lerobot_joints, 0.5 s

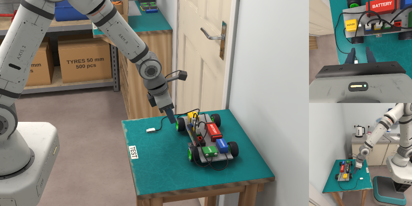R joints -24 25 119 9 14 4, 548 224 81, 33 19 -93, 21 -97 -12, 32. Torso joints 429. Camera 527 -893 784, -3 86 -50, 100 3 -1
{"j1.pos": -23.7, "j2.pos": 25.4, "j3.pos": 118.7, "j4.pos": 9.2, "j5.pos": 14.1, "j6.pos": 4.3, "grip.pos": 29, "t1.pos": 429.5}

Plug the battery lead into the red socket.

{"j1.pos": -25.0, "j2.pos": 31.3, "j3.pos": 105.6, "j4.pos": 7.5, "j5.pos": 42.6, "j6.pos": 6.9, "grip.pos": 33, "t1.pos": 429.5}
